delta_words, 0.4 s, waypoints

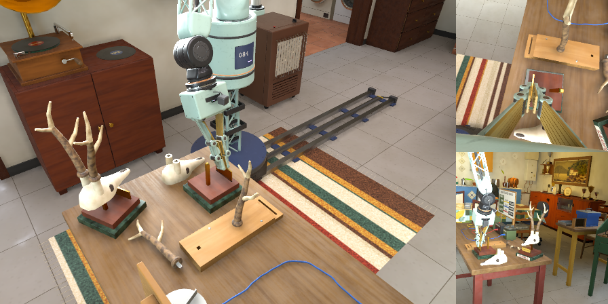R -23 653 823, 23 94 -26, -75 0 -66, 3. Camera 746, 0 60 80, 100 1 0

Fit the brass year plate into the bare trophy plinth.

R down 10 tipaway 0 close 2
